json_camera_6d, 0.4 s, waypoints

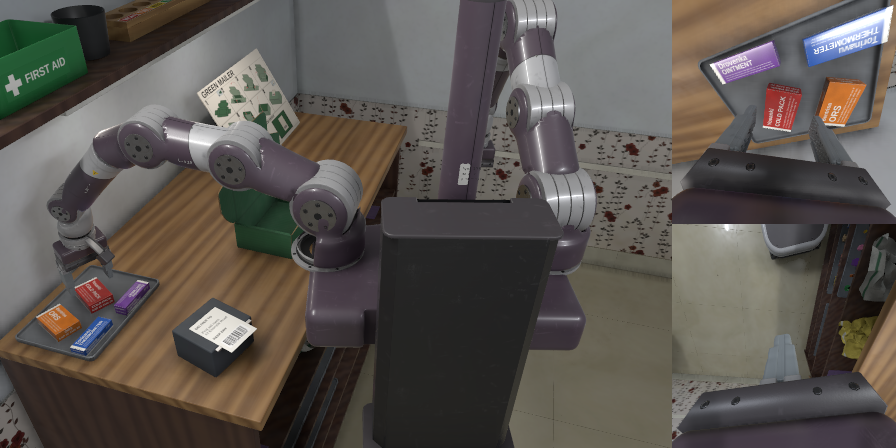R 320 -86 1399, 1 82 57, -100 -1 3, 0. L -546 122 1268, -11 74 67, -72 40 -56, 74. Base. Camera 908, -1 -82 -57
{"right": {"position": [0.320, -0.086, 1.399], "rotation": [-0.036, 0.573, -0.819, -0.999, -0.014, 0.034], "gripper": 0.000}, "left": {"position": [-0.546, 0.122, 1.268], "rotation": [0.682, 0.546, -0.485, -0.722, 0.401, -0.563], "gripper": 0.074}, "base": [0.000, 0.000, 0.000]}

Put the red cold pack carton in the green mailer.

{"right": {"position": [0.319, -0.086, 1.400], "rotation": [-0.036, 0.573, -0.819, -0.999, -0.014, 0.034], "gripper": 0.000}, "left": {"position": [-0.553, 0.160, 1.311], "rotation": [0.685, 0.545, -0.484, -0.719, 0.400, -0.567], "gripper": 0.074}, "base": [0.000, 0.000, 0.000]}
